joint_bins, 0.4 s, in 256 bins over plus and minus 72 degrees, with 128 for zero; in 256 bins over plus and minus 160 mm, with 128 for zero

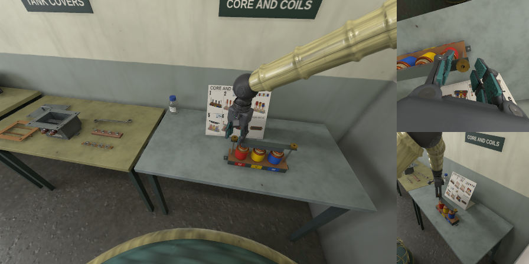R joints 138 20 38 116 -53 -51 91, 637 -57 164, 0 0 -100, 49 87 0, 48. Torso joints 477. Base. Camera 132 14 643, 72 13 -68, 18 -98 0

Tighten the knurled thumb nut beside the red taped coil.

125 131 132 128 124 125 111 88 128 128 128 128
